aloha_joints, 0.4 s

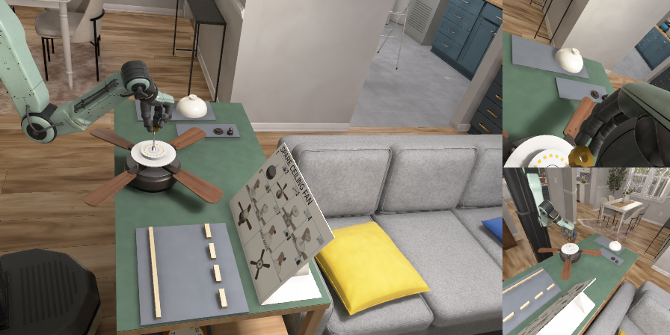R joints 27 10 124 37 -112 -47, 499 -80 230, 0 0 -100, 76 65 0, 23, tips 20 37 148, 30 78 149, 8 78 149, -14 52 67. Torso joints 784. Base. Camera 172 -1248 1014, 43 68 -60, 89 -42 16
[0.478, 0.166, 2.158, 0.651, -1.958, -0.820, 0.20, 0.020, 0.037, 0.148, 0.030, 0.078, 0.149, 0.008, 0.078, 0.149, -0.014, 0.052, 0.067, 0.784, 0.000, 0.000, 0.000]

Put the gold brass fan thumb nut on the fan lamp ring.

[0.471, 0.167, 2.142, 0.637, -1.959, -0.832, 0.07, 0.021, 0.052, 0.144, 0.029, 0.071, 0.147, 0.007, 0.070, 0.146, -0.014, 0.052, 0.067, 0.784, 0.000, 0.000, 0.000]
